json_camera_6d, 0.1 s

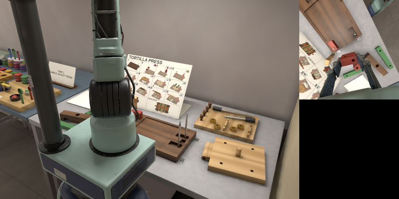R -155 -31 1123, 0 89 47, -76 30 -57, 53. Base. Camera 1500, 0 -89 -45
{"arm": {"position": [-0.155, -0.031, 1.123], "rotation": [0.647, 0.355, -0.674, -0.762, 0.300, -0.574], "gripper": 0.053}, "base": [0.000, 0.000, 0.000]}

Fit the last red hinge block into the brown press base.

{"arm": {"position": [-0.149, -0.016, 1.103], "rotation": [0.382, 0.428, -0.819, -0.924, 0.177, -0.338], "gripper": 0.044}, "base": [0.000, 0.000, 0.000]}
